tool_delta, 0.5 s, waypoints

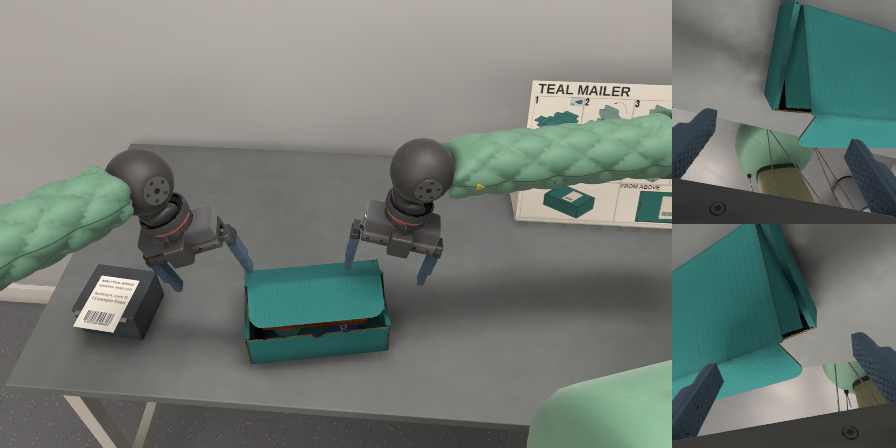R 71 730 584, -19 98 -4, 97 19 -13, 110. L -204 708 559, 29 96 2, 95 -29 8, 110. Base. Camera 933, -1 73 68, 100 1 0

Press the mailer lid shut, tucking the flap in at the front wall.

R506471488489500543500 L517433582495500498500 B500500500
